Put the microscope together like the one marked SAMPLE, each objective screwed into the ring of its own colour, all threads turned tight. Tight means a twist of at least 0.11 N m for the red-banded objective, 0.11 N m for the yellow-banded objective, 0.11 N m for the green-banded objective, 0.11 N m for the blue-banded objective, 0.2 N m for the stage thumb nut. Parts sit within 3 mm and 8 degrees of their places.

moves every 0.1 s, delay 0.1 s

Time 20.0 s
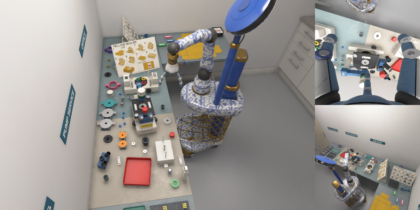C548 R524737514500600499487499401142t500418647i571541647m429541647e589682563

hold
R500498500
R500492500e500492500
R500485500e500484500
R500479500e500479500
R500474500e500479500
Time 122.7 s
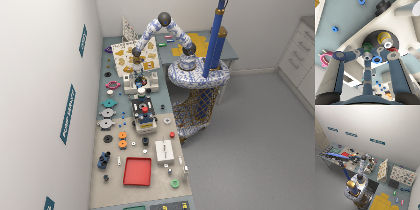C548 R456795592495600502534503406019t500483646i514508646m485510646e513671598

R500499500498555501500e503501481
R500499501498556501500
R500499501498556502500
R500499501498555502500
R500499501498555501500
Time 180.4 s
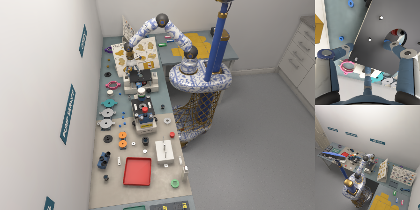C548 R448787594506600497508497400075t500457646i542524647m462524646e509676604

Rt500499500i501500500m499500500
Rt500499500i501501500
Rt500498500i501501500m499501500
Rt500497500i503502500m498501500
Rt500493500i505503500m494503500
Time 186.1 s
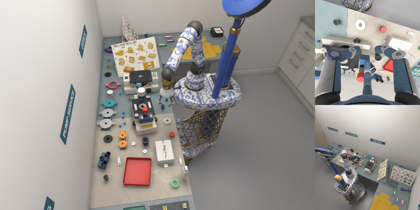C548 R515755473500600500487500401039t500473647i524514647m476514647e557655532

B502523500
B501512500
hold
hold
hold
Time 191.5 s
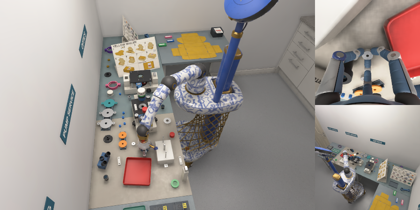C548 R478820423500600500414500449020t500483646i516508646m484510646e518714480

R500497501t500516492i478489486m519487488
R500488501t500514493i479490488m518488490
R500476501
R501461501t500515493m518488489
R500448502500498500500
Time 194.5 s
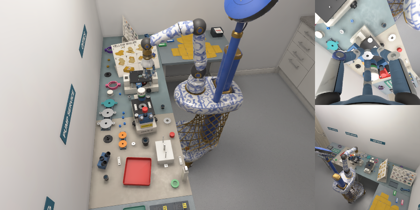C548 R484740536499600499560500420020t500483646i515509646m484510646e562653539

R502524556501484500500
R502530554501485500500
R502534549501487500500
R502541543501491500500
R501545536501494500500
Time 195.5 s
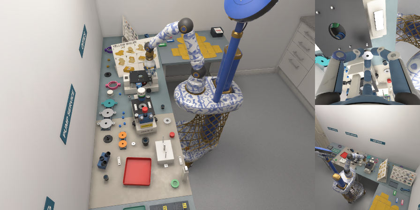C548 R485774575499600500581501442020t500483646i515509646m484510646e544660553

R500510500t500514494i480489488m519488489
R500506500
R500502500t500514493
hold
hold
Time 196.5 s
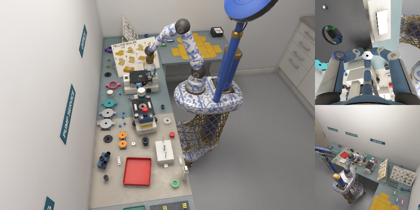C548 R485781575498600501581502442020t500482646i515508646m483509646e540661554

R500507500500504500500
R499503500499523500500
R499499499498544499500t500516492i478489487m520487488
R499500499499555499500t500518490i475488484m522485485
R499500499500557500500t500521489i473487482m524484483
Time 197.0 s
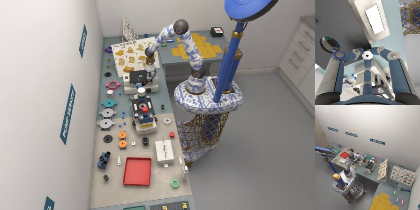C548 R485784575499600500549500413020t500482646i516508646m484510646e537663552

R500500499500558500500t500522488i471486480m525483482
R499500500500557500500
R499500500500557500500
R499500500500557500500
R499500500500557500500
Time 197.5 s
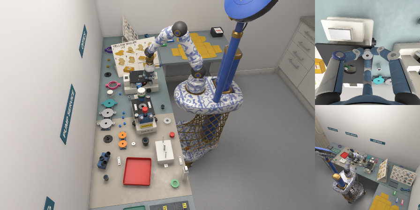C548 R485784575499600500448500415020t500482646i516508646m484509645e535663547

R499500500500557500500
R499500500500557500500
R499500500500557500500
R500500500500556500500
R500500500500556501500
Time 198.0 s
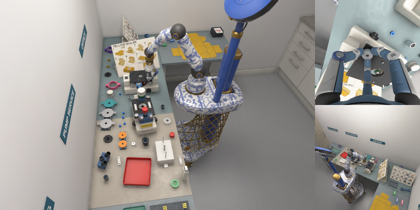C548 R485784575500600500400500504020t500482646i516508646m484509645e532664541

R500500500500557500500
R500500500500556500500e492505484
R500500500500555500500
R500500500500556500500
R500500500500556500500
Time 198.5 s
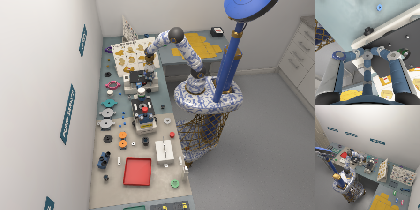C548 R485784575499600500454500589020t500482646i515508646m484509645e528666533

R500500500500557500500
R500500500500556500500
R500500500500557500500e490511479
R500500500500556500500
R500500500500556499500
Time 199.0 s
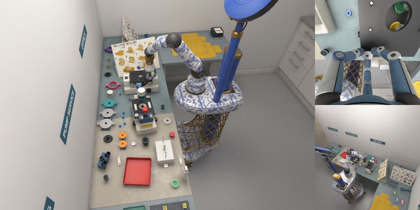C548 R484784575499600500555501583020t500483646i515508646m484509645e524671523

R501500500500555499500
R500500499500556500500
R500500499500556500500
R500500499500556500500
R500500499500556499500
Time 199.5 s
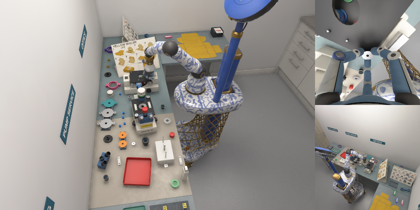C548 R484784575499600500600501493020t500483646i516508646m484510645e518679514

R500500499500556499500e489521481
R500500499500556500500
R500500499500552500500t500516492i477490487m519486488
R499500499500532500500t500506498i492496497m507495497
R499500499500512500500t500499500i500501500m499500500
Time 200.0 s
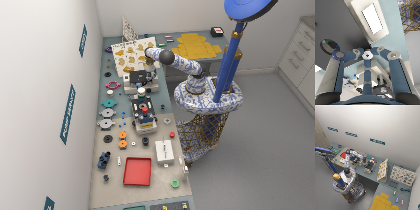C548 R485784575499600500554501416020t500482646i516508646m484510645e514687507

Rt500499500i500501500m499501500
R500500500t500499499i500501499m498501500
Rt500498499i500501499m498501500
Rt500495499i504504499m495502500
Rt500493500i506505499m494502500
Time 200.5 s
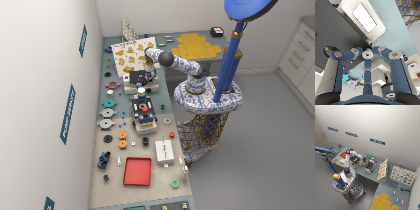C548 R484784574499600500545501411026t500479646i519510646m482511646e514688506

Ri505504500m495502501
Rt500497501
hold
hold
R500497500500476499500
R501495500500452499500e508484511
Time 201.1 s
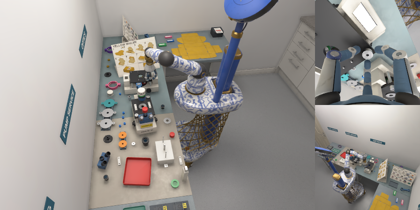C548 R484784574499600500549501413039t500472647i524514646m477513647e515686507

R501493501499443500500e511480514
R500493500499442500500
R500495500500442500500
R500498501500442500500
R500500500500443500500
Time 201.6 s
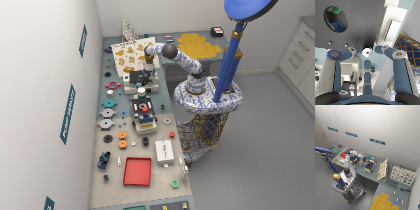C548 R485781574500600500600500500039t500472647i524514646m477513647e521676516

R500500500500443500500
R500499500500443500500
R500499500499442500500
R500500500499444500500e508490517
R500500500499443500500
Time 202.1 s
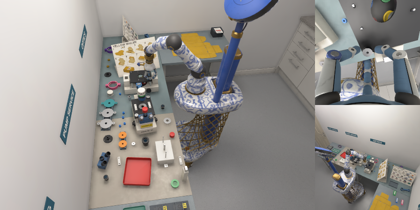C548 R485781575500600500547500588039t500472647i524514646m477513647e527668526

R500500500499443500500
R500500501500444501500
R500500500500443501500
R500499500500442500500
R500499500499443499500
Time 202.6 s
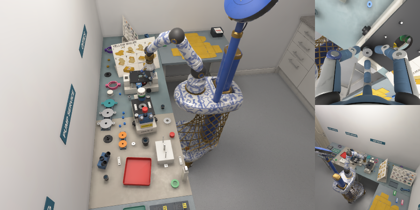C548 R485781575499600500445499583039t500472647i524514646m477513647e531664535

R500500500499443500500
R500500500499443500500
R501500500500443500500e504498509
R500500500500443500500
R500500500500442500500
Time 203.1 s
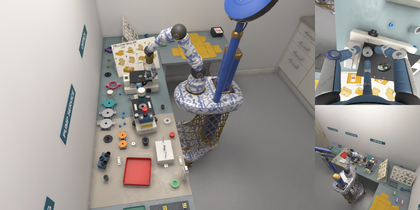C548 R485781575500600500400500491039t500472647i524514646m477513647e534663542

R500499501500443500500
R500499500499443500500
R500500500499443500500
R500500500500443500500
R500500500500442500500
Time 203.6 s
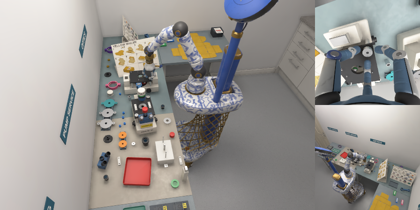C548 R485781575500600500450500414039t500472647i524514646m477513647e536662547

R500500500500442500500
R500503500499443500500
R501505500499443500500t500503500i498499500m503498500
R500506500500443500500t500505500i496498500m505497500
R500506500500447501500t500505500
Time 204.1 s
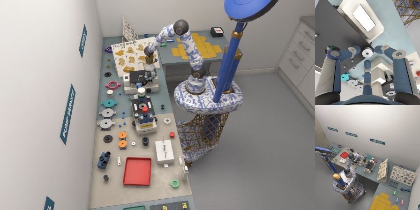C548 R485783575500600500562500421036t500474647i523513646m478513647e538662555

R500504500500466501500t500505500i496498500m505497500
Rt500505500i496498500m505497500
Rt500505500m505497500
Rt500505500i496498500m500500499
Rt500499500i496498500
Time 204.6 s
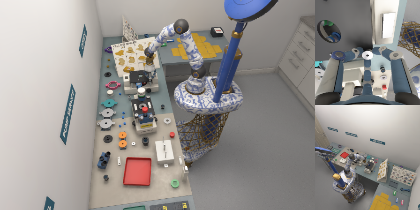C548 R485784575499600500588501452024t500481647i518511646m483510648e538663556

Rt500502499i500499500m504498499
R500500500500513499500t500510495i490494494m515491493
R500500500500535499500t500517492i483490490m523487488
R500500500500551500500t500519490i479489487m524486485
R501500500500556500500t500521489i477488485m525484483
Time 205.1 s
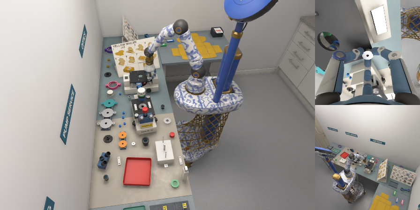C548 R485784575500600500559500419020t500482646i517509646m485510647e537663554

R501500500500558500500t500522488i474487483m527482481
R501500500500557500500t500523487i473487482m528481479
R501500500501557500500
R500500500501557499500
R500499500500557499500
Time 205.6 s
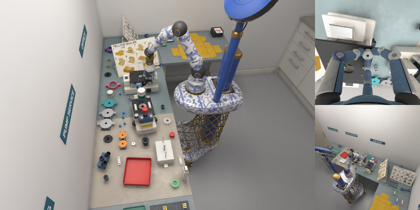C548 R485784575500600500456500410020t500483646i516509645m485509646e535663549

R500499500500557500500
R500500499500557500500
R500500499500557500500
R500499500500557500500
R500499500501558500500
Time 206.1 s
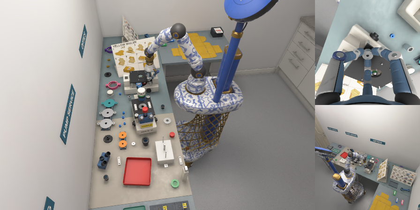C548 R485784575499600500400499496020t500483646i516509645m485509646e532664543

R500500500500557500500
R500500500500557500500m527481479e492504484
R500499500500557500500
R500500500500557499500
R500500500500557500500
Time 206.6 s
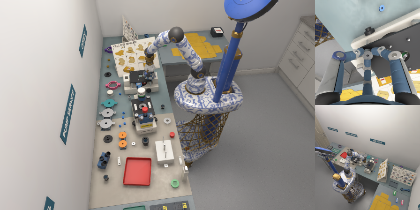C548 R485784575500600500448500586020t500483646i516509645m485509646e529666535

R500499500501558500500
R500499500501557500500
R500500500500557500500
R500500500500558500500e490511480
R500499500501557500500i473487482m527480480
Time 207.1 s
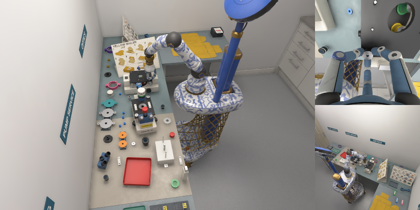C548 R485785575500600500551501586020t500482646i516509645m485509646e524670526

R500499500501557500500
R500500501500557500500
R500500501500557500500
R500499500500557500500
R501500500500557499500
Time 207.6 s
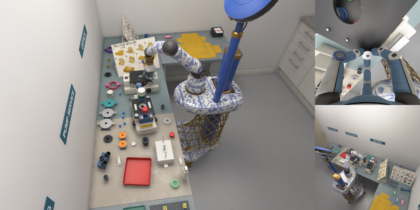C548 R484784575499600500600501496020t500483646i515510645m484508647e519677516

R501500500501557499500e489520479
R500499500501558499500
R500499500501558500500
R500500500500545500500t500512495i486493493m515490492
R500499500500521500500t500499500i500499500m501500500
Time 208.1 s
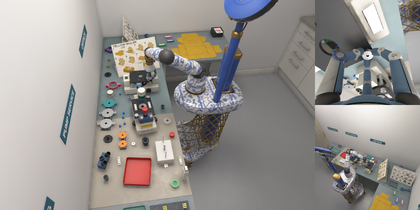C548 R485785575500600500556500417020t500483646i515510645m484508647e515686508

Ri501500500m499500500
R500500500t500499500i501501500m499500500
Rt500499499i501501499m498500499
Rt500498499i501502499m498501499
Rt500492500i506504500m492504499
Ri507504501m494504500
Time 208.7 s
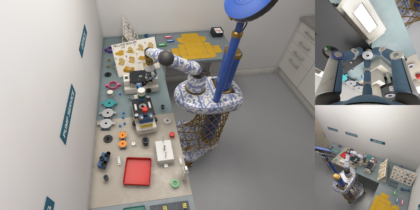C548 R484785574500600500547500412027t500479646i518511645m481510647e514687507

Ri505502501
Rt500499500
Rm500501500
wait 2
R501497500500476500500
R501494500500452500500e510483510
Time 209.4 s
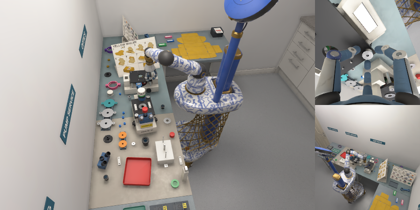C548 R485784574500600500558500419039t500473646i524514646m476514647e515686508

R501492500500443500500e513480513
R500493500500444500500e513479515
R500496500500443500500e513480517
R500498501500442500500e512482519
R500499500499442500500
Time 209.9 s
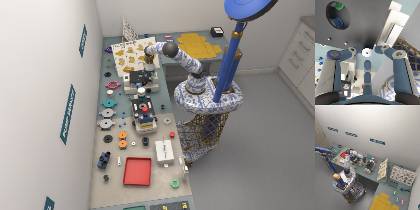C548 R485781575500600500599500512039t500473646i524514646m476514647e521675516

R500499500499443500500
R500500500500443500500
R500500500500442501500
R500500500500443500500
R500499500500443500500e508492516
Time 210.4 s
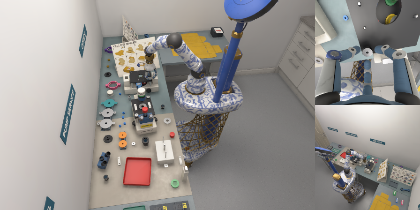C548 R485781575499600500536500593039t500473646i524514646m476514647e527668527

R500499500499444500500
R501500500499444500500
R500500501500444500500
R500500500500443500500
R500500500500442500500
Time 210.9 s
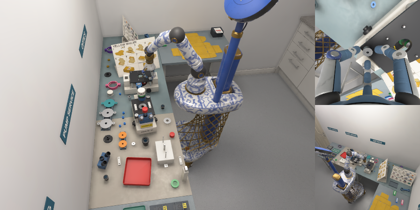C548 R485781575499600500435499576039t500473646i524514646m476514647e532664536

R500500500500444500500
R500499500499444500500
R500499500499444500500
R500500500500443500500
R500500500500443500500e503499507
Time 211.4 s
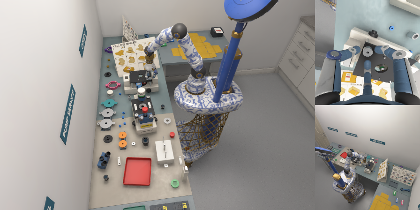C548 R485781575499600500402499480039t500473646i524514646m476514647e535662543

R500500500500444500500
R500500500500443500500
R500500500500443500500
R500500500500443500500
R500500500500443500500
